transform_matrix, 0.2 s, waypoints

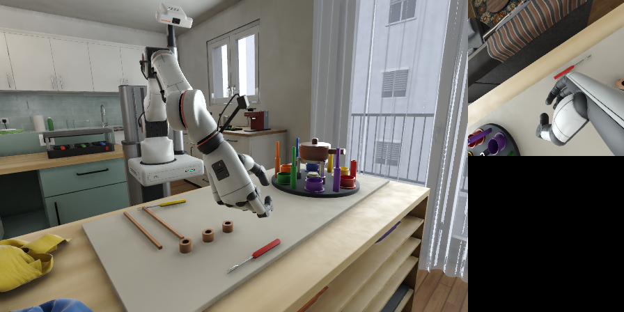R 766 71 96, -14 85 -50, 61 -33 -72, 13, tips 24 42 155, 25 91 157, 9 62 105, -14 57 94, -30 55 84. Base. Camera 1200 -330 315, -81 55 -20, 57 82 -3
matrix: 0.782 0.607 -0.140 0.766 0.407 -0.327 0.853 0.071 0.472 -0.725 -0.502 0.096; gripper: 0.013; thumb: 0.024 0.042 0.155; index: 0.025 0.091 0.157; middle: 0.009 0.062 0.105; ring: -0.014 0.057 0.094; little: -0.030 0.055 0.084
base: 0.000 0.000 0.000

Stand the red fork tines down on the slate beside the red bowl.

matrix: 0.554 0.817 -0.161 0.787 0.643 -0.297 0.706 0.051 0.529 -0.495 -0.689 0.084; gripper: 0.012; ring: -0.014 0.058 0.093
